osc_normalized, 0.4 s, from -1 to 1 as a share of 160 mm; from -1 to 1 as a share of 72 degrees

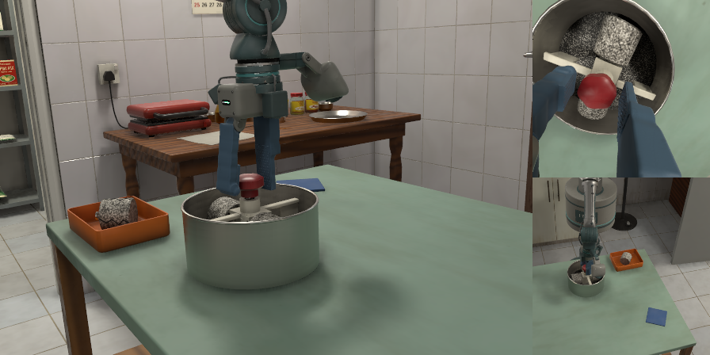R 688 114 899, 0 -1 -100, 84 54 0, 57. Camera 577 -661 1101, 14 96 -24, 99 -16 -5

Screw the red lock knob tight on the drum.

[-0.133, 0.069, -0.001, -0.008, -0.003, 0.716, -0.26]
